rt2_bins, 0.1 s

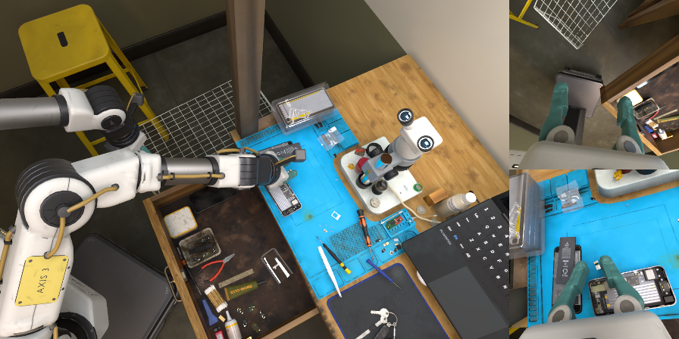R 610 -366 33, 55 -33 -76, -51 -86 0, 17. L 458 -43 68, 0 0 -100, 0 -100 0, 72. Camera 311 -432 799, 31 16 -94, 50 -87 1

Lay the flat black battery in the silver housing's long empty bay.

0 137 131 130 127 125 120 117 128 128 128 128 128 128 0
